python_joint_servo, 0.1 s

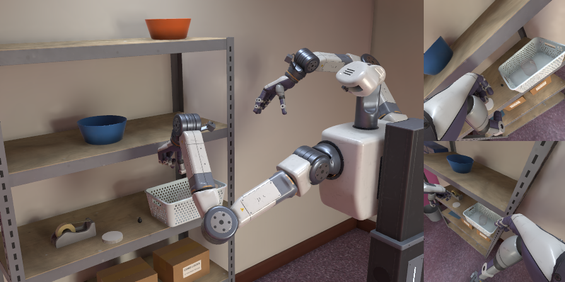R joints 134 17 -84 103 -72 67 -97, 371 130 1239, -19 36 -92, 94 35 -5, 96, tips 15 -12 123, 21 106 124, 4 106 125, -13 107 122, -28 104 102. L joints 7 66 41 114 73 -103 8, 415 507 1068, 5 0 -100, -100 -2 -5, 24, tips 16 -18 107, 17 -70 107, 6 -43 75, -10 -40 66, -21 -39 60. Torso joints 631. Base. Camera -802 1135 1562, 81 -52 -27, -54 -84 -2
right.servo_j([2.338, 0.294, -1.462, 1.791, -1.252, 1.175, -1.691])
right.gripper.move(0.096)
right.move_thumb(0.015, -0.012, 0.123)
right.move_index(0.021, 0.106, 0.124)
right.move_middle(0.004, 0.106, 0.125)
right.move_ring(-0.013, 0.107, 0.122)
right.move_little(-0.028, 0.104, 0.102)
left.servo_j([0.122, 1.149, 0.709, 1.983, 1.268, -1.790, 0.143])
left.gripper.move(0.024)
left.move_thumb(0.016, -0.018, 0.107)
left.move_index(0.017, -0.070, 0.107)
left.move_middle(0.006, -0.043, 0.075)
left.move_ring(-0.010, -0.040, 0.066)
left.move_little(-0.021, -0.039, 0.060)
torso.move(0.631)
base.move(0.000, 0.000, 0.000)

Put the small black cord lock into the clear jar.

right.servo_j([2.221, 0.352, -1.484, 1.941, -1.398, 0.956, -1.597])
left.servo_j([0.072, 1.067, 0.710, 1.990, 1.186, -1.736, 0.094])
left.gripper.move(0.023)
left.move_thumb(0.016, -0.017, 0.107)
left.move_index(0.017, -0.068, 0.107)
left.move_middle(0.006, -0.043, 0.074)
